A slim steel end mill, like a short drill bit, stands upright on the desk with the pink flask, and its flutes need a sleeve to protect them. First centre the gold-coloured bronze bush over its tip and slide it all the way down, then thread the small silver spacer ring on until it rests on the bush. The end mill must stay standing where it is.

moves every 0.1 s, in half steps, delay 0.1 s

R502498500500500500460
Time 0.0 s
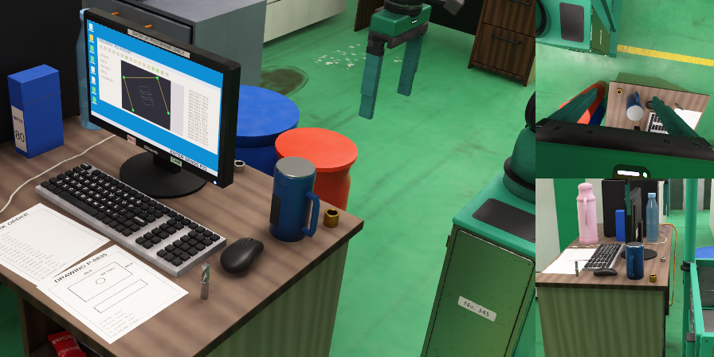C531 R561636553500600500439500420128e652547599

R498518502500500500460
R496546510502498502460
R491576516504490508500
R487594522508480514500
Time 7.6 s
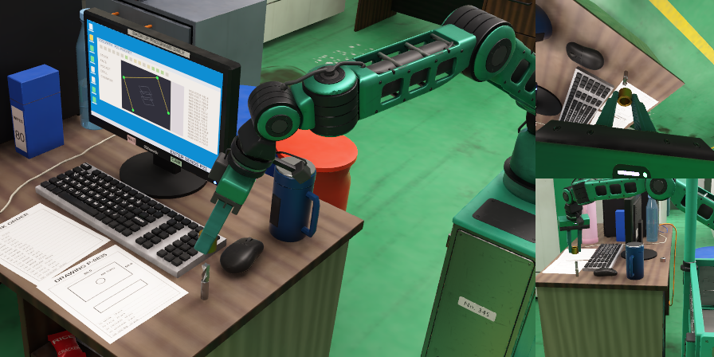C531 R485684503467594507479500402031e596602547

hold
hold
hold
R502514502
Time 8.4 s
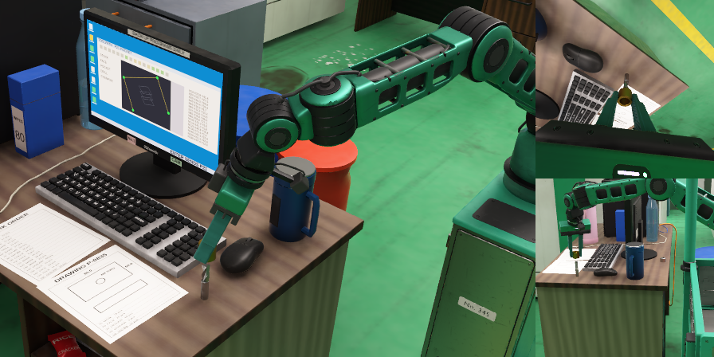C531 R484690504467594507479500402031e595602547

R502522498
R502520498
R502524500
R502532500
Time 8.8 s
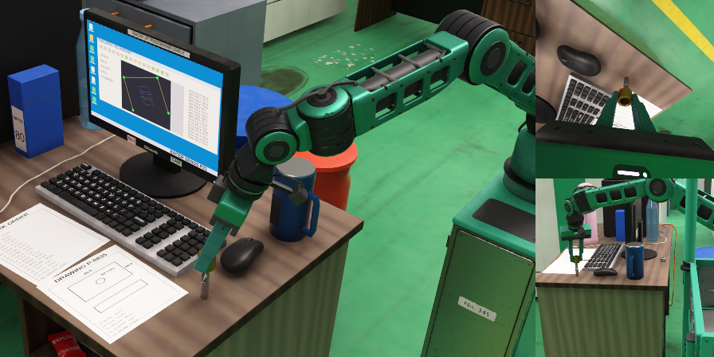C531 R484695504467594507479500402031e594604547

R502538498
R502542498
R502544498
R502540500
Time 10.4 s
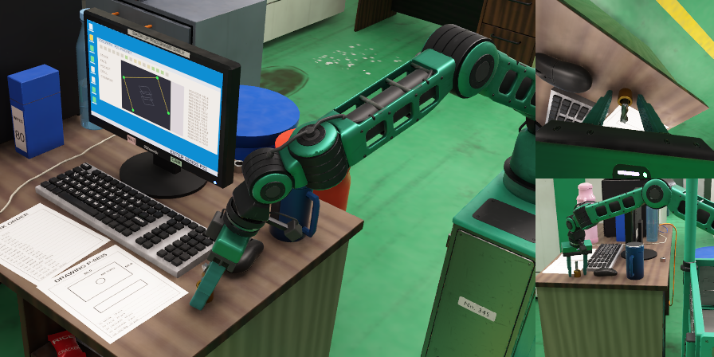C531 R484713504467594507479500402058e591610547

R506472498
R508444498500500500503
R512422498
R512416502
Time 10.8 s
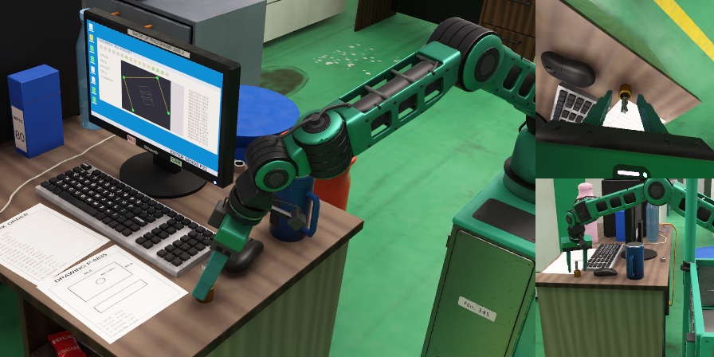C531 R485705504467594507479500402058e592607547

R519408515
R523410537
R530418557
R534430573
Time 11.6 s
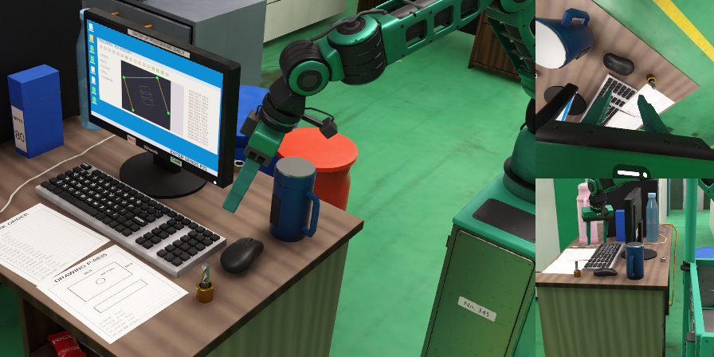C531 R497674529466594507479500402061e607577565

R535472599
R533476605
R531484603
R529490605e520474553
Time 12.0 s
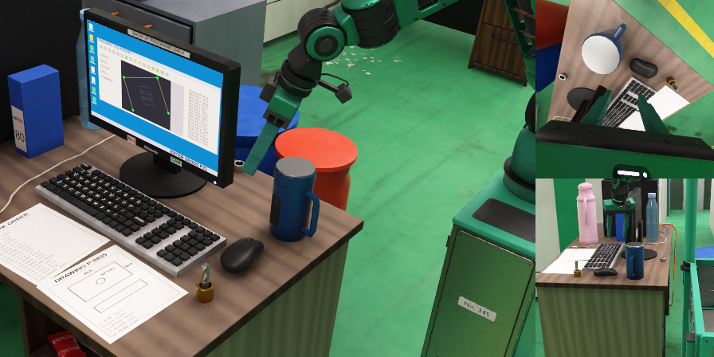C531 R503669551466594507479500402061e616565580

R528498607
R522504609
R516512610
R511520606
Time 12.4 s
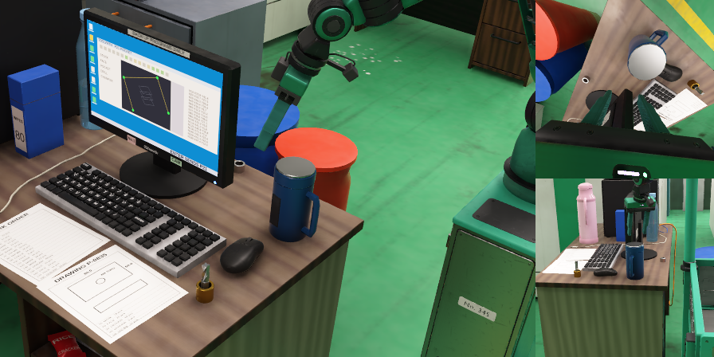C531 R508669575466594507479500402061e623558591

R505530602
R499538602
R491550594
R483560587
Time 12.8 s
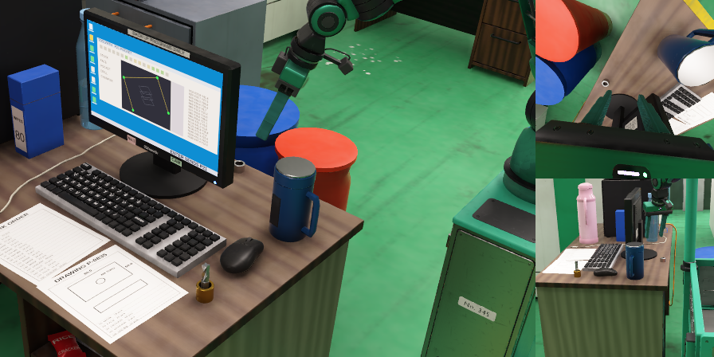C531 R508677597467594507479500402061e623557598

R476570575
R472578565
R473576543
R475570527
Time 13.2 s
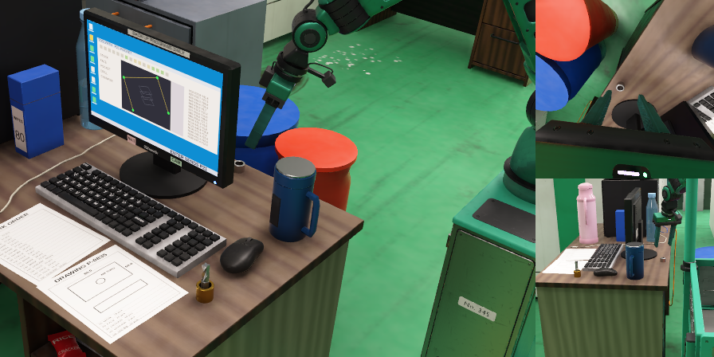C531 R503693613467594507479500402061e613562603

R482550513
R490530506
R496512500
hold
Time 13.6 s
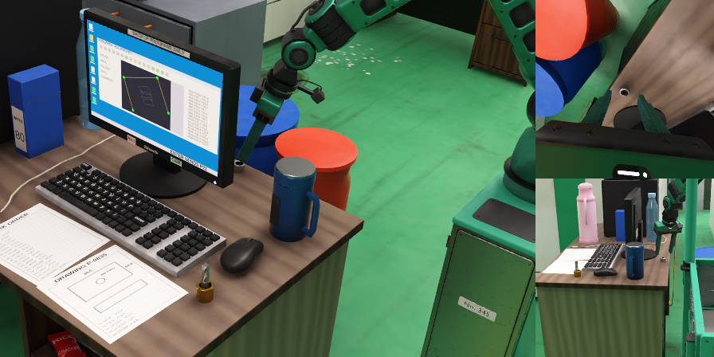C531 R499703616467594507479500402061e604568605

hold
hold
hold
hold
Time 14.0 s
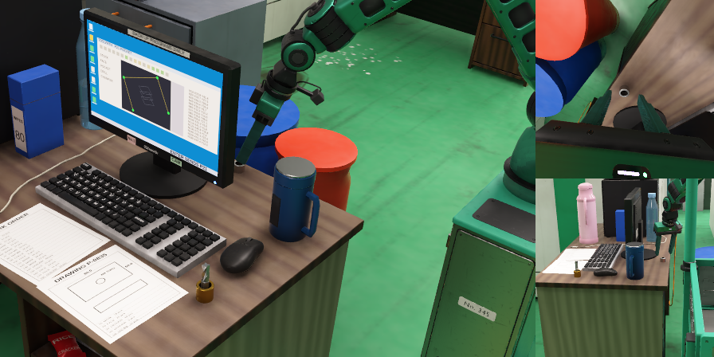C531 R499703615467594507479500402061e604568605

R494514500
R486532502
R486538502
R490530500
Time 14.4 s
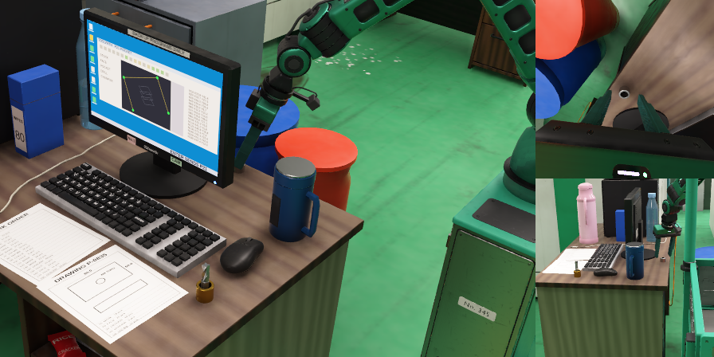C531 R497706616467594507479500402061e601571605

R492524500e460536501
R494520500
hold
R500502500
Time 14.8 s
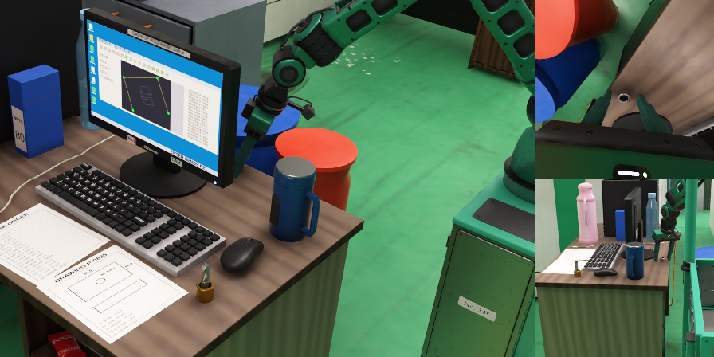C531 R495713616467594507479500402061e596574604

hold
R502498498500500500460
R502498498500500500460
R502498498500500500460
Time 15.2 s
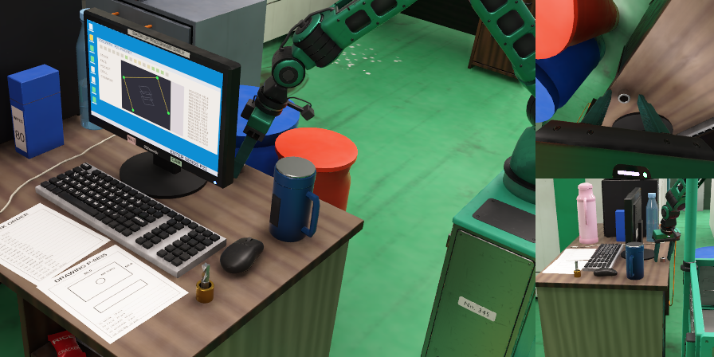C531 R495713616467594507479500402061e596575604

hold
R502498500500500500479
R502498500
hold
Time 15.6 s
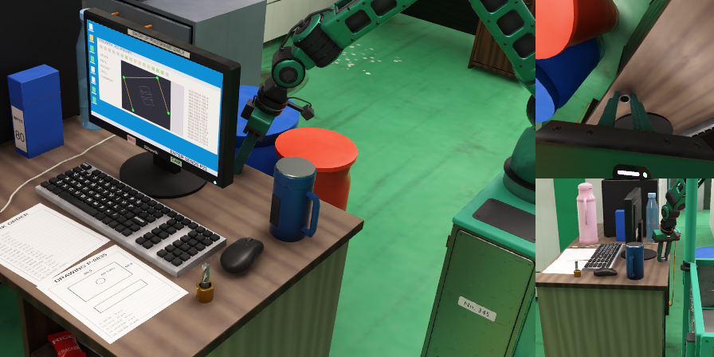C531 R495713616467594507479500402026e596575604

hold
R502498498500500502490
hold
hold
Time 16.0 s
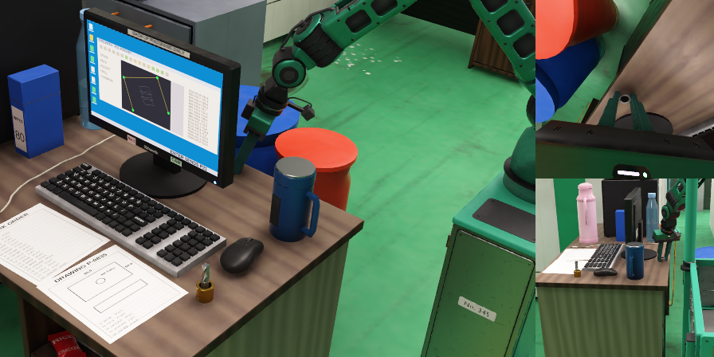C531 R495713616466594507479500402026e596575604

hold
R506468496
R514436492
R521410479
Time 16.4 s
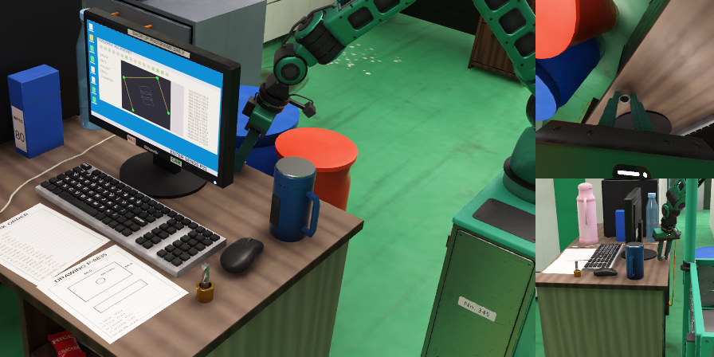C531 R496709616466594507479500402026e598573604

R527404469
R531400455
R530410445
R528418431
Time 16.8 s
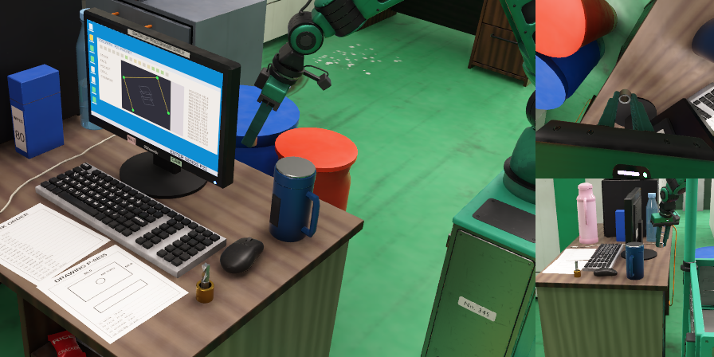C531 R501689609466594507479499402026e611563602

R527424419
R523436413
R521444409
R515454399
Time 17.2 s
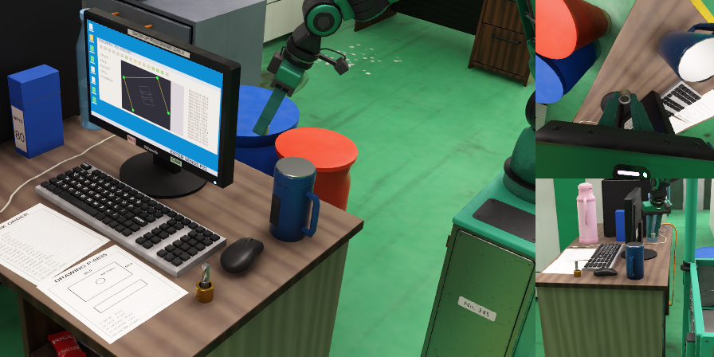C531 R507674591466594507479500402026e622558598

R509460396
R503474394
R496480392
R490490388
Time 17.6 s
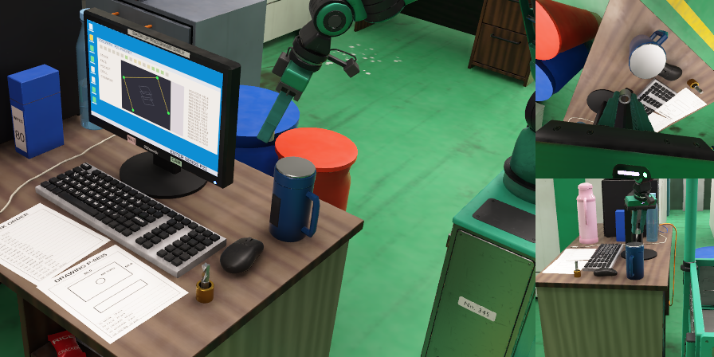C531 R508667572466594507479500402026e624557591

R484496388
R478504393
R475512395500500500500
R469520397
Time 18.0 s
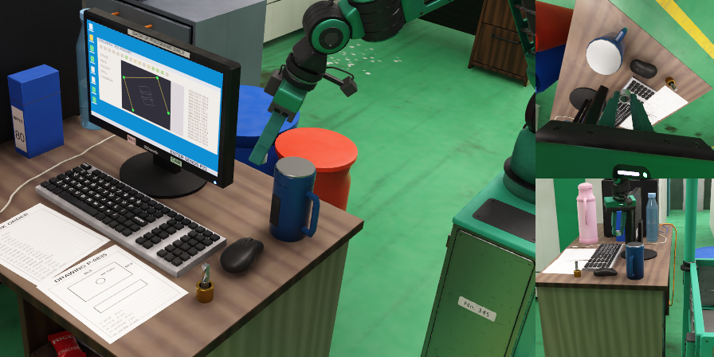C531 R504666546467594507479500402026e618563580

R465524399
R461530401
R459534407
R455540409
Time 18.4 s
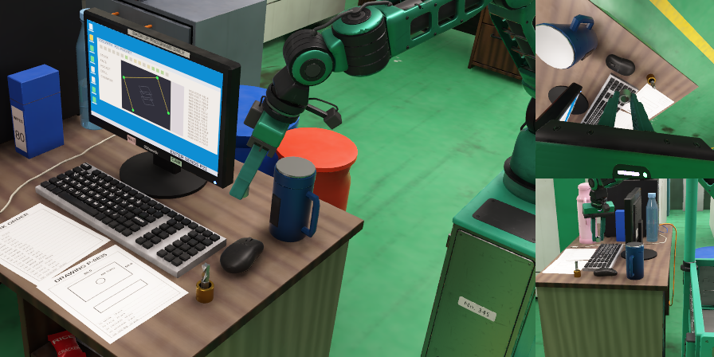C531 R496672524467594507479500402026e608576566

R455542415
R460542429
R468538445
R479524467
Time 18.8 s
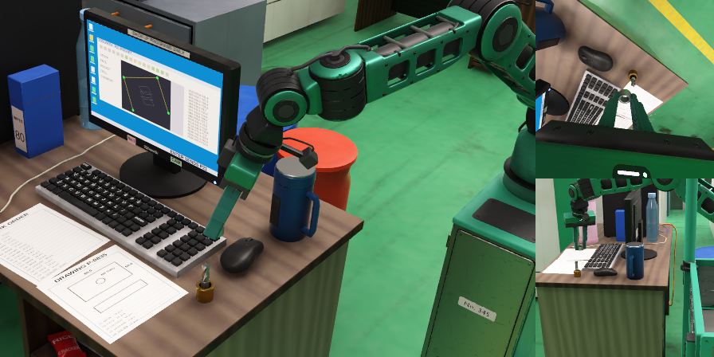C531 R487682508467594508479500402026e598594552

R487516480
R496506492
R500506494
hold
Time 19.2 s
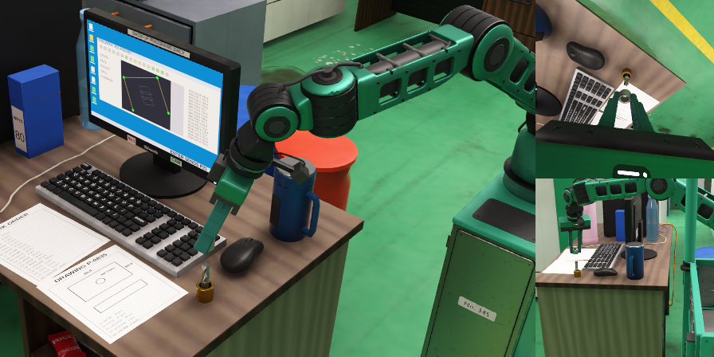C531 R484685504467594507479500402026e596602548

hold
hold
hold
hold
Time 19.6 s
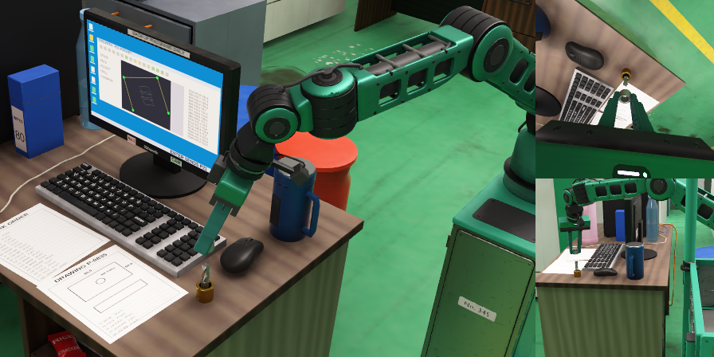C531 R484685504467594507479500402026e595602548

R504516500
R504534500
R504538500
R504530500
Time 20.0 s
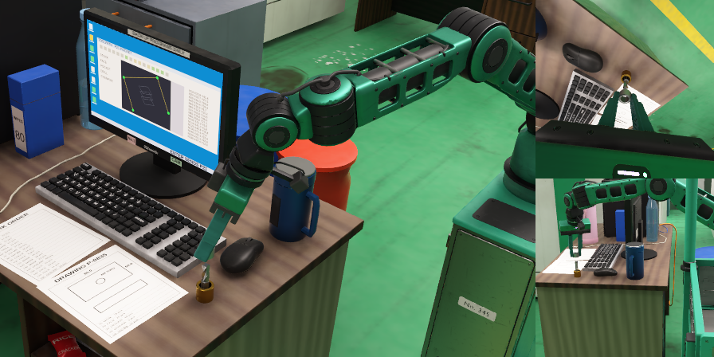C531 R484690504467594507479500402026e595603548

R502522498
R502520498
R502524498
R502530498
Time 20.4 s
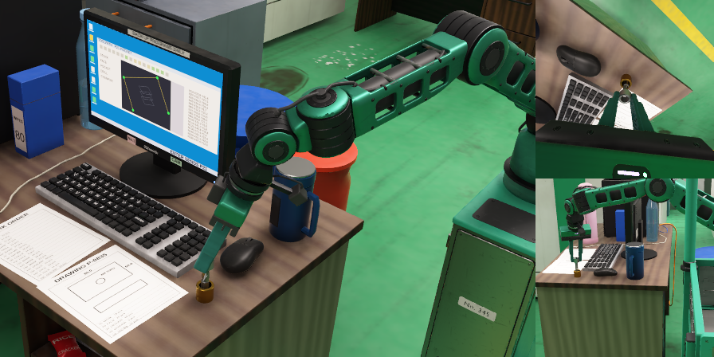C531 R484696504467594507479500402026e594604548

R502536500
R502538500
R502532500
R502518498
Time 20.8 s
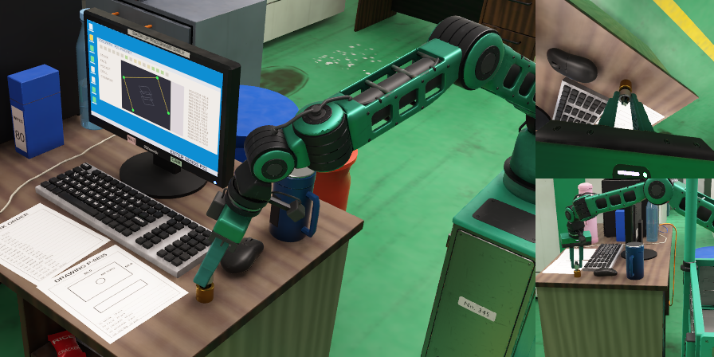C531 R485704504467594507479500402026e592606548

R502508498
R502504500500500500528
hold
R502502500
